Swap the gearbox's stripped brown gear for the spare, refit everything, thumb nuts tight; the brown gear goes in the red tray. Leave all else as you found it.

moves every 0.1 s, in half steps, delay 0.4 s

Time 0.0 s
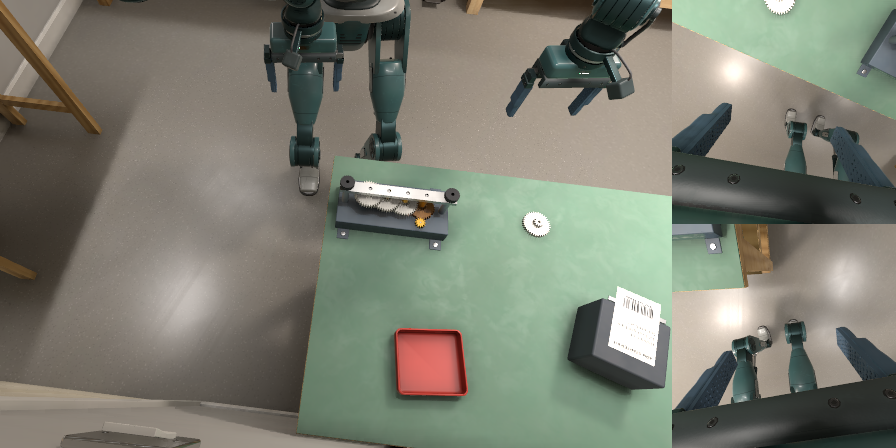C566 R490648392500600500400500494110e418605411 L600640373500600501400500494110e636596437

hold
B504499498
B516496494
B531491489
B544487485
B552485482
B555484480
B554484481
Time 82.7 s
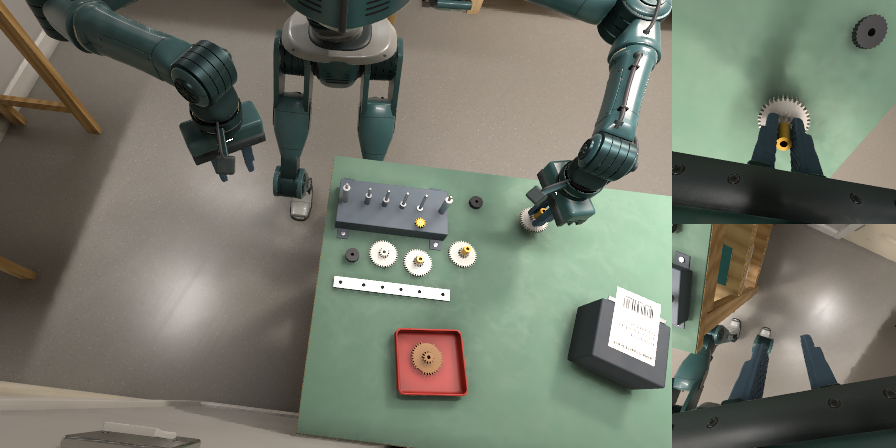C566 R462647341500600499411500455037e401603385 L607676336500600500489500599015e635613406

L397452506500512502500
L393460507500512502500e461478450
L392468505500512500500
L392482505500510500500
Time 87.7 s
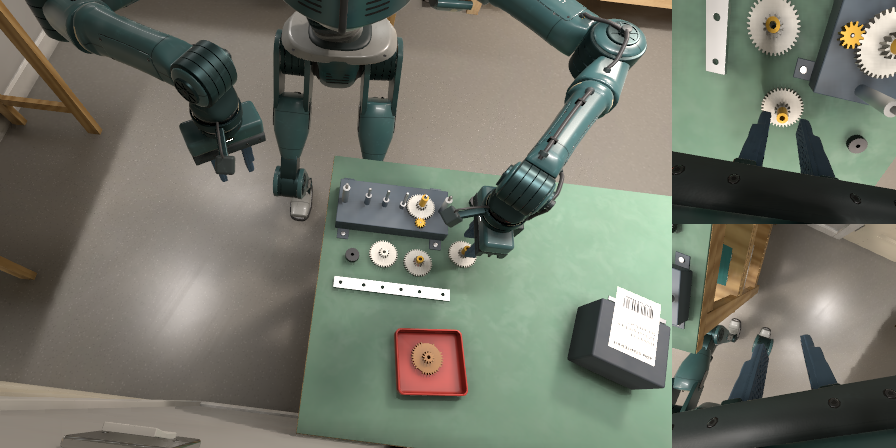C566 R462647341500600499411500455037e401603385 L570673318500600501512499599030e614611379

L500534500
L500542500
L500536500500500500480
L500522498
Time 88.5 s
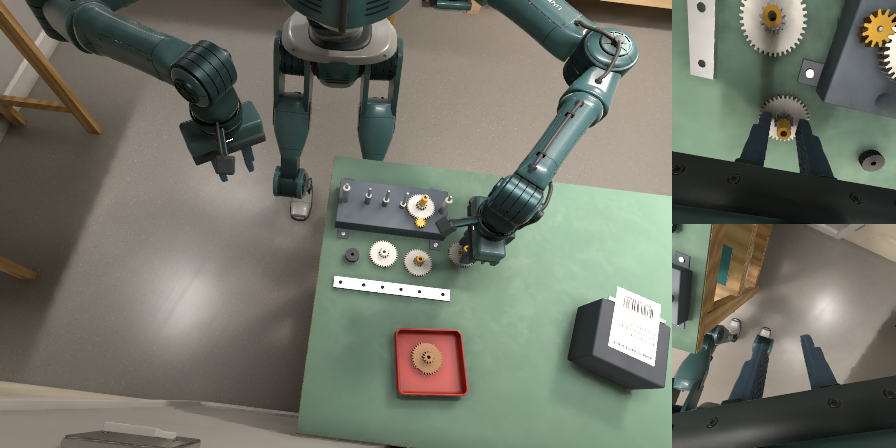C566 R462647341500600499411500455037e401603385 L570682318500600500512500599024e614615379

hold
L500496500e500492500
L498484500e500484498
L493456504
L484430512
L465414527
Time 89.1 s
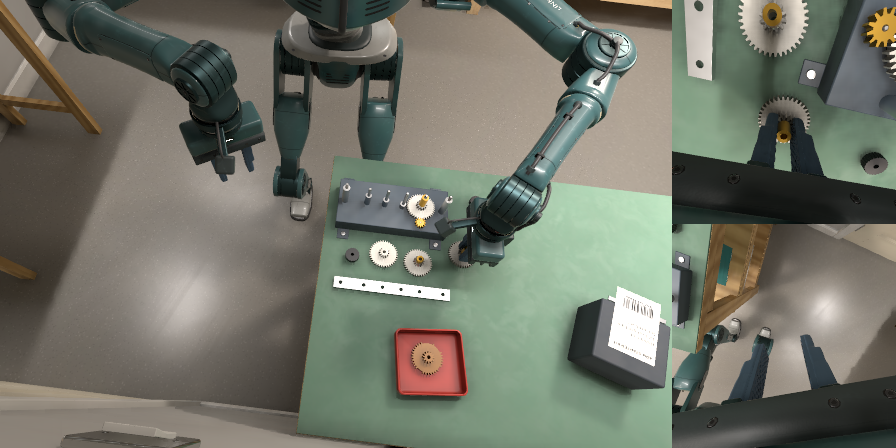C566 R462647341500600499411500455037e401603385 L570682318500600500512500599015e613616379

L446416540
L428430552
L418448559
L412468562e478478485
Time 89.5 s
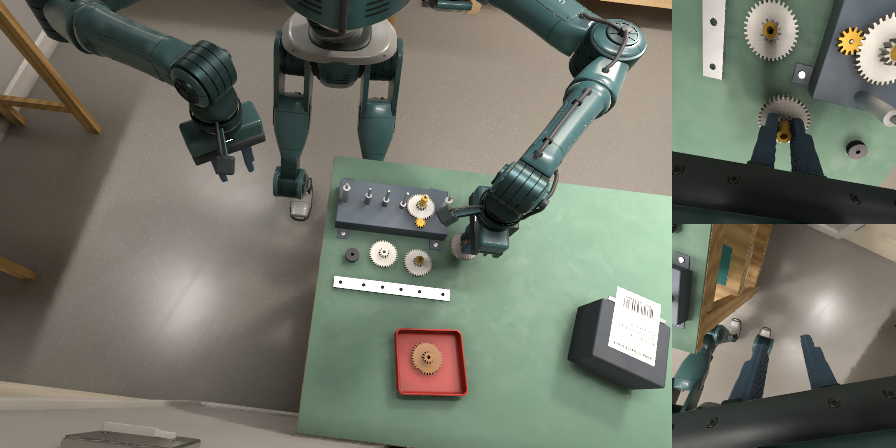C566 R462647341500600499411500455037e401603385 L568672320500600500512500599015e614612379

L414482562e473480482
L434496549
L457504533
L477506516
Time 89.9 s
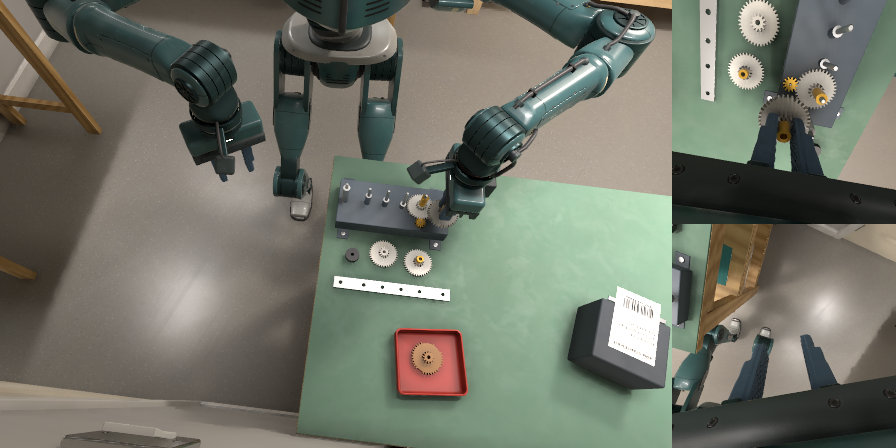C566 R462647341500600499411500455037e401603385 L553658331500600500512500599015e612606378

hold
hold
hold
L502504500
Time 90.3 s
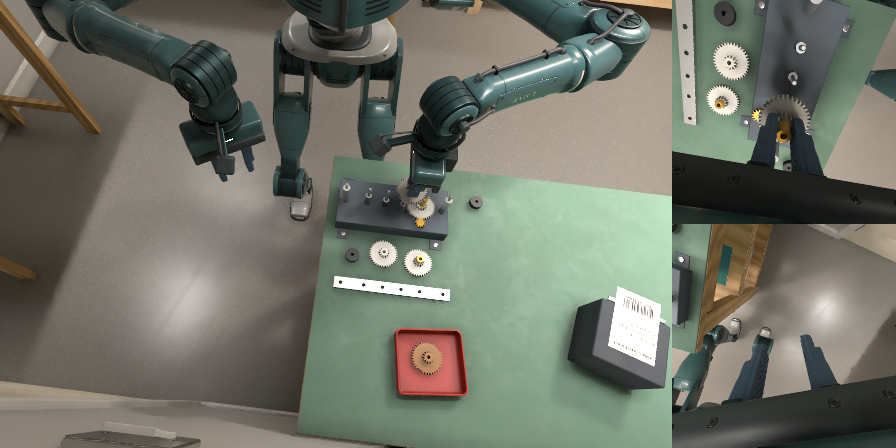C566 R462647341500600499411500455037e401603385 L540657341500600500512500599015e607603375

L502510500
L500516500
L500518500
L500514500
hold
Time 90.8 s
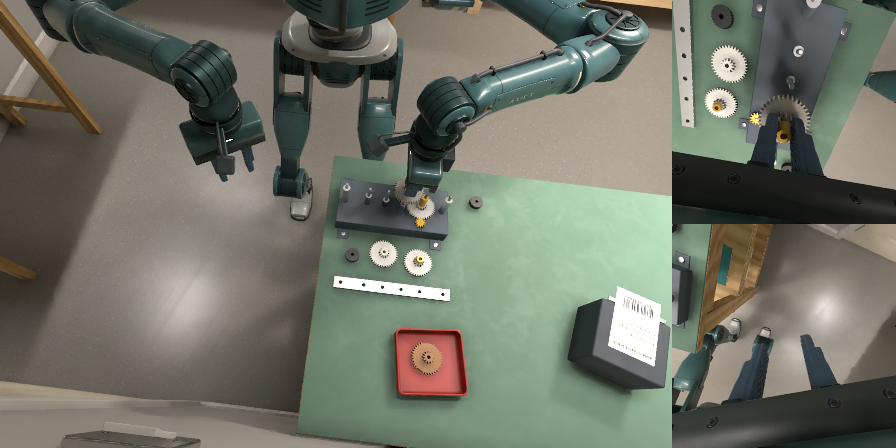C566 R462647341500600499411500455037e401603385 L540658341500600500512500599015e607604375

hold
hold
L500514500
L500530500
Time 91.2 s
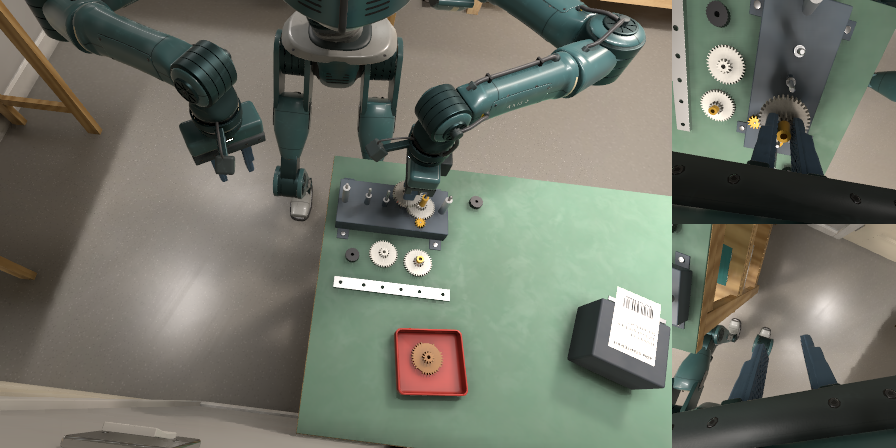C566 R462647341500600499411500455037e401603385 L540661341500600500512500599015e607605374

L500538500
L500536498
L500528500
L500516500
L500506500
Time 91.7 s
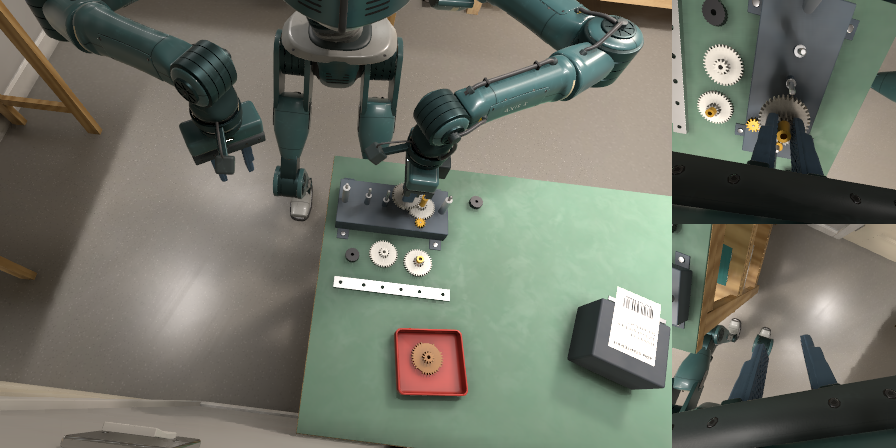C566 R462647341500600499411500455037e401603385 L540664341500600500512500599015e607607374

L500502500500500500514
hold
hold
hold
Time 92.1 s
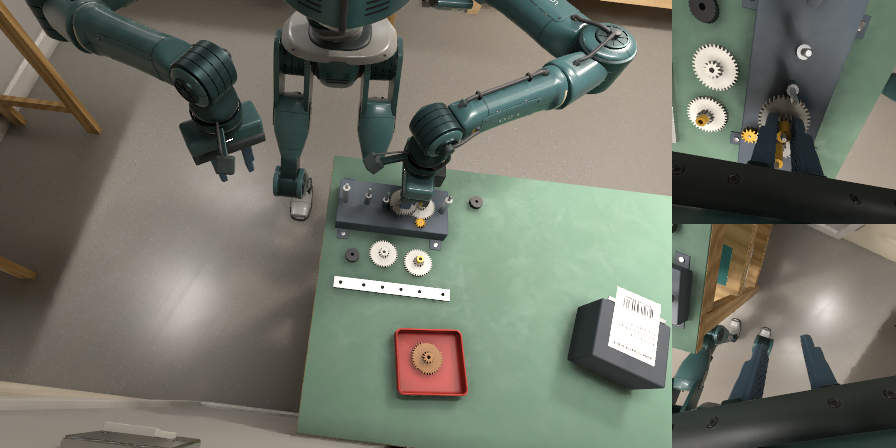C566 R462647341500600499411500455037e401603385 L540670341500600500512500599015e607610374

hold
hold
L500490500
L500478500
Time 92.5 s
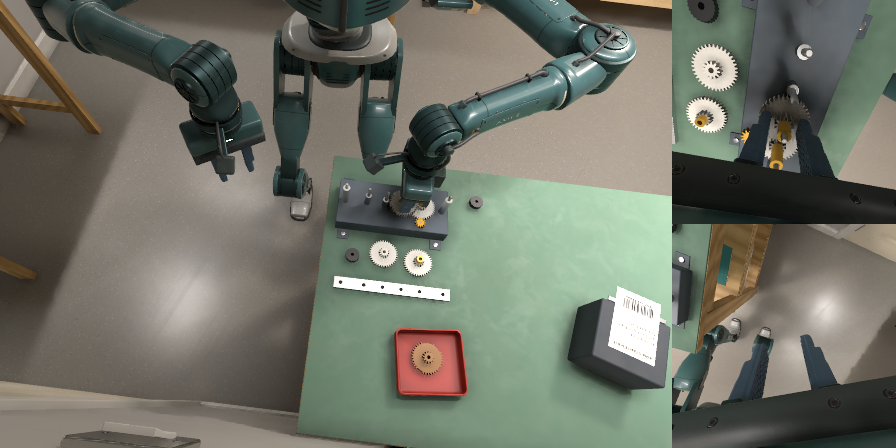C566 R462647341500600499411500455037e401603385 L540670341500600500512500599029e607610374

L500464500
L501456498
L505456478e496474499
L512468456
L518498430
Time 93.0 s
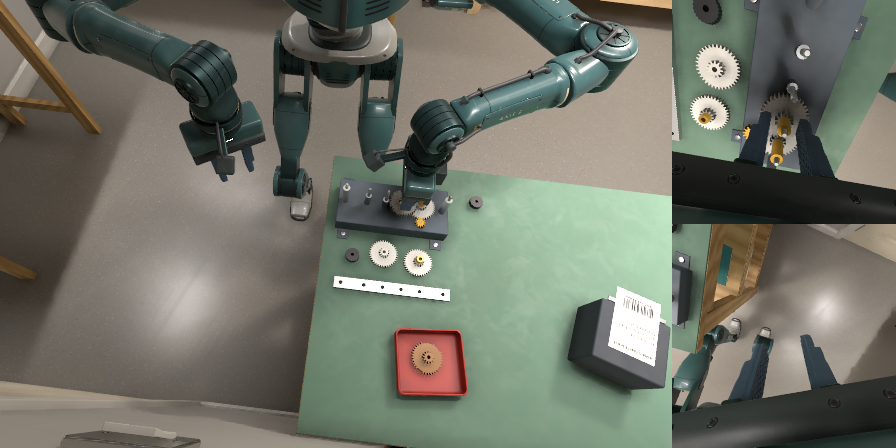C566 R462647341500600499411500455037e401603385 L540667341500600500512500599029e607609374

L524530412
L525556409
L522568421
L515562443
